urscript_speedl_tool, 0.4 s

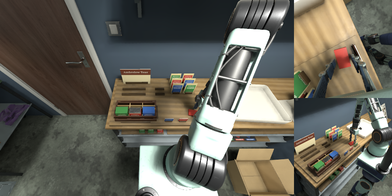R 351 720 389, 0 100 0, -22 0 -98, 59. Base. Head 0 55. Camera 1581, 0 82 57, 100 0 0

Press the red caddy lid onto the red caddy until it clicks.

speedl(in_tool([0.000, -0.001, 0.051, 0.00, 0.00, 0.00]), a=5)
rq_move(181)
set_base([0.000, 0.000, 0.000])
set_head([0.00, 0.00])
